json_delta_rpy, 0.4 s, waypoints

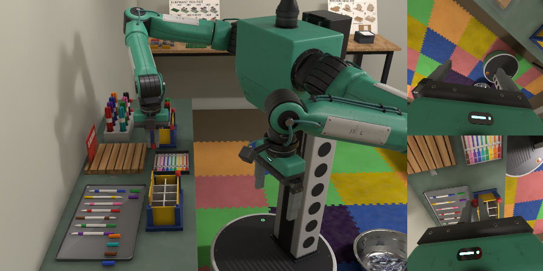R 520 -53 185, -1 0 -100, -92 40 0, 17. L 436 516 320, 0 0 -100, 0 -100 0, 110. Base. Camera 880 1067 850, -39 -79 -48, -90 44 0

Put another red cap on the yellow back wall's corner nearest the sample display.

{"right": {"position": {"x": 23.2, "y": 44.0, "z": -36.5}, "rotation": {"roll": 0.2, "pitch": -0.3, "yaw": 0.0}, "grip": 0.00}, "left": {"position": {"x": 0.1, "y": 0.1, "z": -0.2}, "rotation": {"roll": -0.1, "pitch": 0.1, "yaw": 0.0}}, "base": {"forward": 0.1, "left": 0.1, "turn_left": 0.0}}
